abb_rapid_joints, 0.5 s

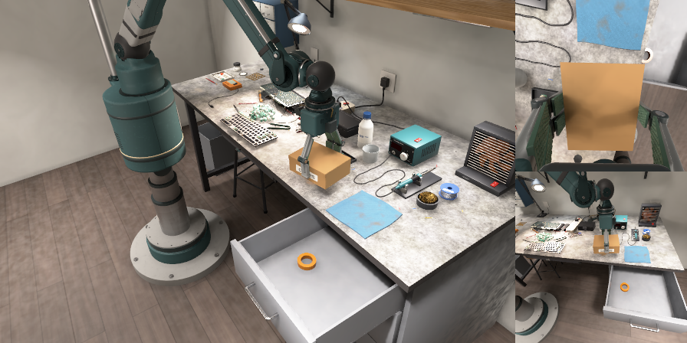R joints 67 44 141 0 90 13, 358 -792 836, 0 0 -100, -99 -16 0, 121. Torso joints 187. Camera -294 -1604 1543, 38 73 -57, 86 -51 -9
MoveAbsJ [67.5,43.8,140.8,-0.1,89.8,13.2], vmax, fine, tool0;
g_MoveTo 120.6;
Set_torso [186.9];

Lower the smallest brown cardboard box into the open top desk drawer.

MoveAbsJ [67.5,43.1,140.2,-0.1,89.7,13.2], vmax, fine, tool0;
g_MoveTo 108.4;
